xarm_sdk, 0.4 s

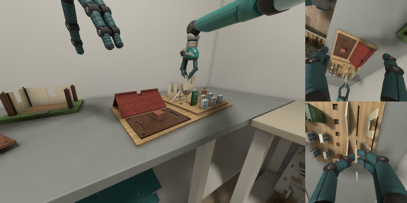R 441 -657 146, 3 -1 -100, 99 -11 3, 1, tips 0 -9 146, 12 9 146, -12 8 147. L 441 -160 238, 4 -25 -97, 99 17 0, 126, tips 0 75 145, 12 -74 147, -12 -74 147. Base. Head -46 18. Camera 160 -67 187, 66 -68 -31, -72 -70 0
right.set_servo_cartesian([441.2, -656.8, 146.0, 178.1, 0.5, 83.6])
right.set_gripper_position(6)
right.move_thumb(0.0, -9.4, 145.6)
right.move_index(11.5, 8.8, 146.2)
right.move_middle(-11.5, 8.3, 147.2)
left.set_servo_cartesian([440.9, -159.9, 238.3, 179.8, 14.7, 99.6])
left.set_gripper_position(850)
left.move_thumb(0.0, 75.1, 145.4)
left.move_index(11.5, -74.0, 146.6)
left.move_middle(-11.5, -74.0, 146.6)
base.move(0.0, 0.0, 0.0)
head.move(-45.8, 18.0)

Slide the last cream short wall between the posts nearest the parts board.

right.set_servo_cartesian([434.9, -628.4, 188.0, 178.2, 0.5, 100.2])
right.set_gripper_position(0)
right.move_thumb(0.0, -1.9, 142.4)
right.move_index(11.5, 4.3, 144.3)
right.move_middle(-11.5, 2.6, 144.9)
left.set_servo_cartesian([440.8, -159.7, 238.5, 179.8, 14.7, 99.5])
base.move(0.2, 0.2, 0.0)
